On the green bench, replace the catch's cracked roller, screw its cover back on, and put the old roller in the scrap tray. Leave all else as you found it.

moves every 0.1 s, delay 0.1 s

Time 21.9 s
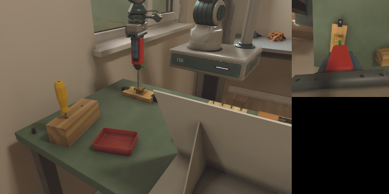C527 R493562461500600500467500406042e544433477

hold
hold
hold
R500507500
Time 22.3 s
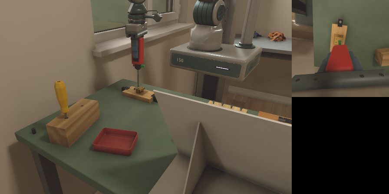C527 R493562461500600500467500406042e544433477

R500506500
hold
hold
hold
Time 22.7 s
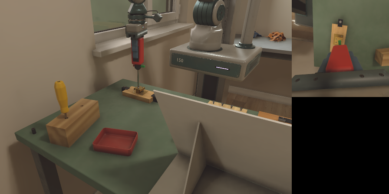C527 R493562461500600500467500406042e544433477

hold
hold
hold
hold
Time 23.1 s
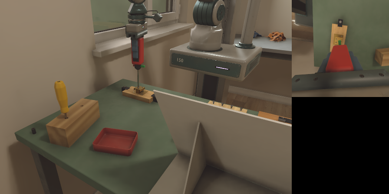C527 R493562461500600500467500406042e544433477

hold
hold
hold
R500505500
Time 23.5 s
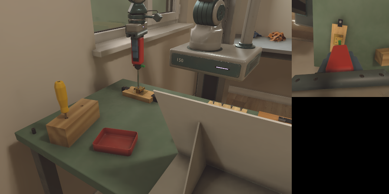C527 R493562461500600500467500406042e544433477

hold
hold
R500506501
hold
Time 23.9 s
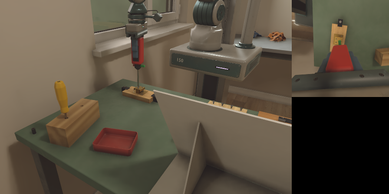C527 R493562461499600500467500406042e544433477

hold
R500506500
hold
hold
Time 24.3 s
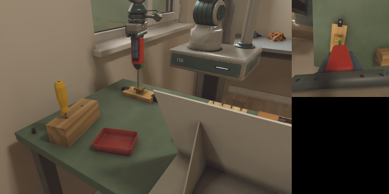C527 R493562461500600500467500406042e544433477

hold
hold
hold
hold
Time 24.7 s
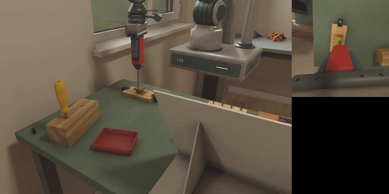C527 R493562461500600500467500406042e544433477

hold
hold
hold
hold
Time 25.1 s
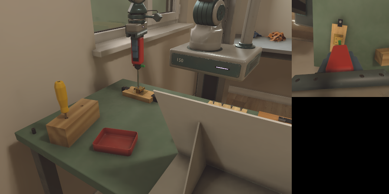C527 R493562461500600500467500406042e544433477

R500505500
R500500500
R500492500
R500481499501501499500
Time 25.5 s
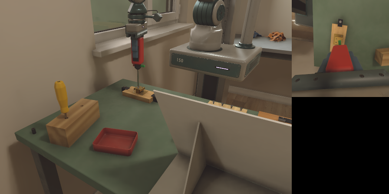C527 R493562461500600500467500406042e544433477

R498473497
R487475486500500500500
R475481473
R466489463
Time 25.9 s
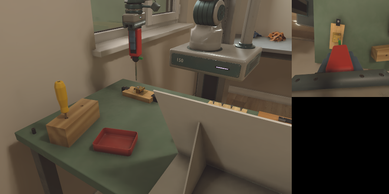C527 R489552457500600500466500406042e549431480

R463494460
R462496460
R462496459
R462497459
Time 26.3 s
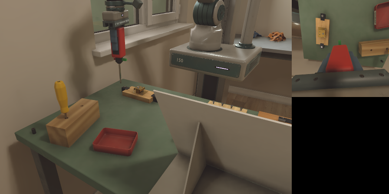C527 R474549441501600501466501406042e540437470

R462497458
R461496459
R462496460
R465497462
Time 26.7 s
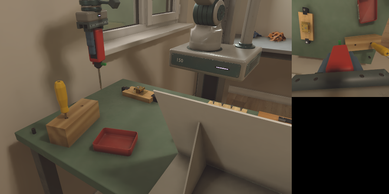C527 R456548421501600501466501406042e526450456

R469497466
R477497475
R486498485
R494498494
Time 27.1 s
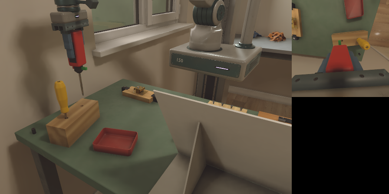C527 R446548410501600501466501406042e520458450

hold
hold
hold
R499504501
R499510501
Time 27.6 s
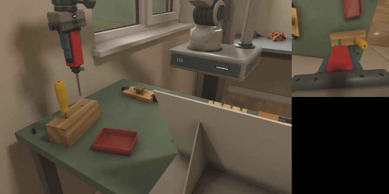C527 R445547409500600500466500406042e518460449

R499517501
R500518501
R500516501
R500514501
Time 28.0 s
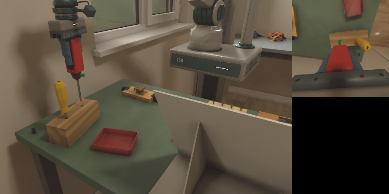C527 R445555410500600500466500406042e517463448

R500514500
R500516500
R500520500
R500524500
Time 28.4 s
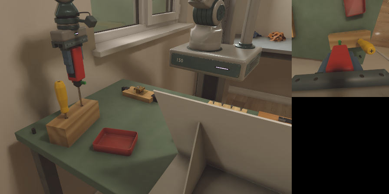C527 R445561410500600500466500406042e515465447

R500523500
R500520500
R500514500
R500509500500500500520
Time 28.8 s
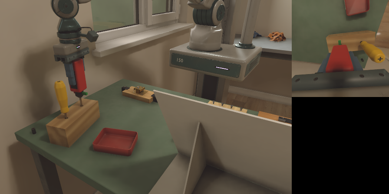C527 R445571410500600500466501406042e513470445

hold
hold
R501500501
hold
